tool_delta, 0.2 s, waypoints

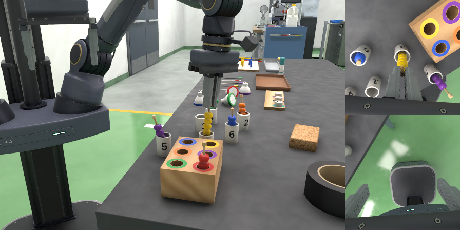R -223 87 590, 0 100 0, -90 0 -44, 110. L 85 195 646, -9 100 -2, -82 -8 -57, 7. Camera 324, 0 33 94, 100 1 0

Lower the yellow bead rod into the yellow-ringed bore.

R500500500500500500500 L500512465509503500493
